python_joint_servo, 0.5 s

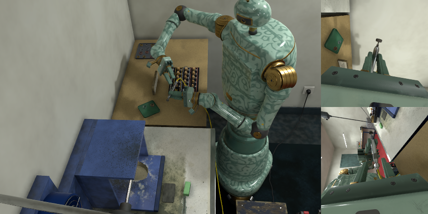R joints 92 71 -110 108 -27 56 -47, 409 -187 234, 2 96 -29, 31 -28 -91, 40. L joints 15 6 -48 115 -6 -34 -57, 452 -94 218, 76 -65 -1, 0 -1 100, 15. Torso joints 381. Base. Camera 851 1018 1358, -20 -67 -72, -92 38 -10
right.servo_j([1.604, 1.238, -1.922, 1.876, -0.465, 0.973, -0.822])
right.gripper.move(0.040)
left.servo_j([0.270, 0.112, -0.843, 1.999, -0.096, -0.594, -0.991])
left.gripper.move(0.015)
torso.move(0.381)
base.move(0.000, 0.000, 0.000)

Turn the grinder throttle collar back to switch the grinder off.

right.servo_j([1.556, 1.125, -1.902, 1.843, -0.444, 0.932, -0.830])
left.servo_j([0.269, 0.110, -0.842, 1.999, -0.097, -0.593, -0.990])
left.gripper.move(0.000)
